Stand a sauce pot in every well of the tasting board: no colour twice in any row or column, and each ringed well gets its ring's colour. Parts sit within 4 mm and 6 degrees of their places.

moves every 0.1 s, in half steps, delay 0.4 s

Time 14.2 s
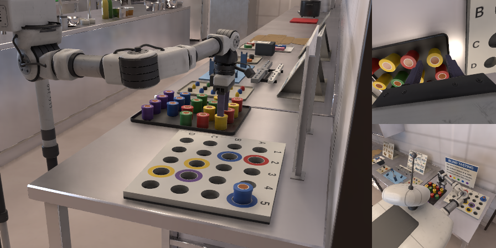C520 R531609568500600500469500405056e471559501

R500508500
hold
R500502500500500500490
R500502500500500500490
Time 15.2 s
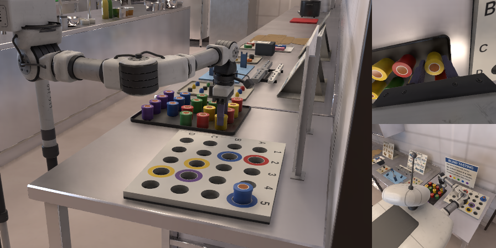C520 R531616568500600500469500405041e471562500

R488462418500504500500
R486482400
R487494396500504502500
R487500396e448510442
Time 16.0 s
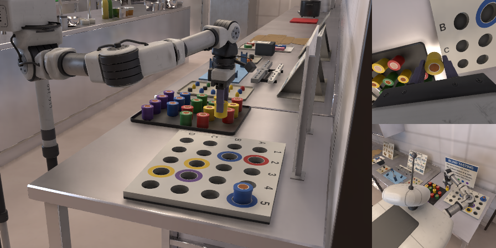C520 R527599541500600500465500406041e458555484

R485500396
R485498394500504500500
R487498394
R487500396500502500500
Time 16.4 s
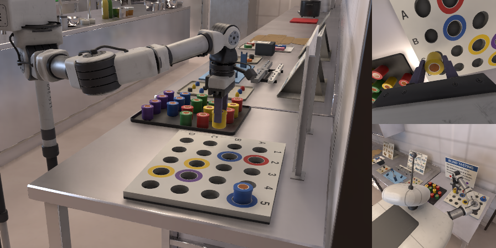C520 R524599518500600500463500407041e446556474

R485502396500504500500
R485500396
R487500396498504500500
R487500396
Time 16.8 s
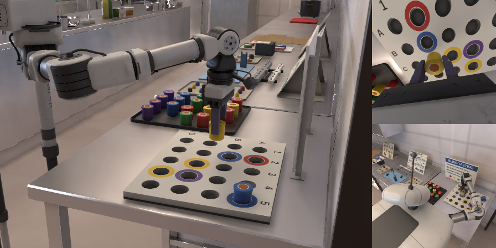C520 R521599498500600500462500408041e436557468

R485500396500504500500
R486506402
R487514414498502500500
R492524441498504500500
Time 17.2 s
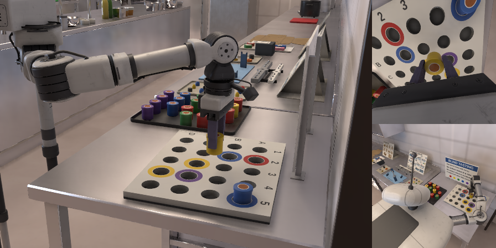C520 R518599475500600500459500409041e429557465

R495528469
R499530488
R500526498
R500516502
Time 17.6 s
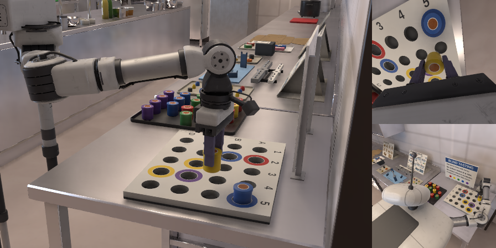C520 R515601455500600500457500410041e426558463

hold
hold
hold
R500514500
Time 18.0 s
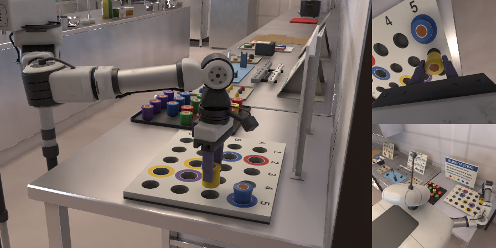C520 R515607453500600500456500410041e425560463

R500530500
R500538500
R500532500500500500515
R500520500
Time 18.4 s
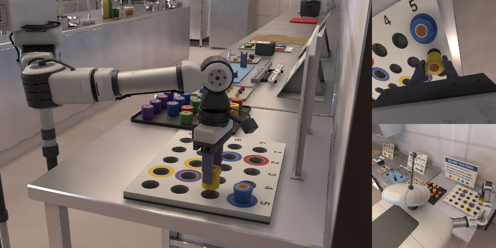C520 R514610453500600500456500410041e425561463

hold
Re500506500
hold
hold
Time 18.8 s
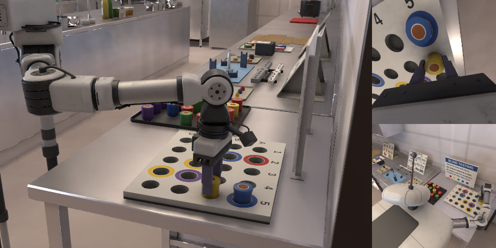C520 R514615453500600500456500410041e425564463

hold
hold
R500476500
R499454508
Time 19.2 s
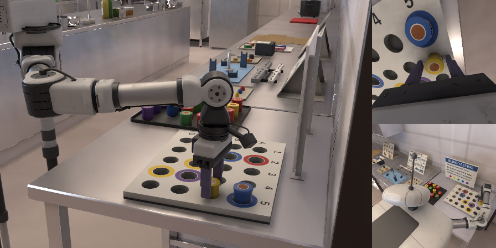C520 R515615453500600500456500410056e425565463

R500450538
R501464568500498500500
R503480591500496500500
R502494603500496500500
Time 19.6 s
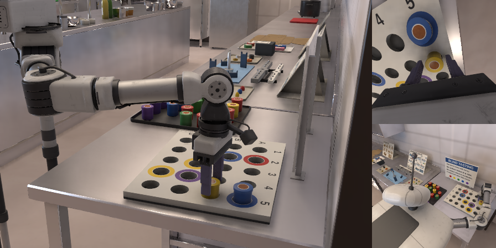C520 R514610453500600500456500410056e425562463

R501498609500496500500
R503500609e523506508
R503500607502496500500e529506511
R501500607e533504513
